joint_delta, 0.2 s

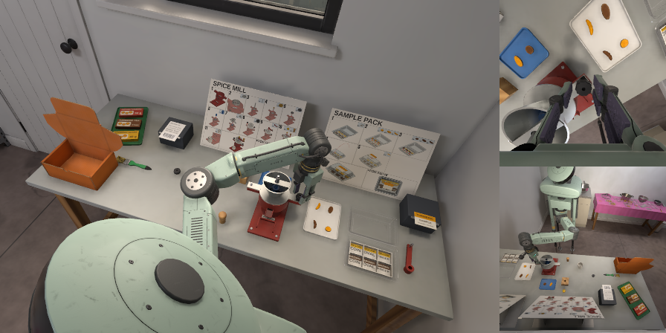R joints -31 99 76 88 -99 -103 159, 754 -134 149, 0 -1 -100, -63 -78 0, 36. Torso joints 619. Base. Camera 60 -94 1004, 65 15 -74, 30 -95 7

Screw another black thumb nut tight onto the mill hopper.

R500500500500500500501506 B500500500
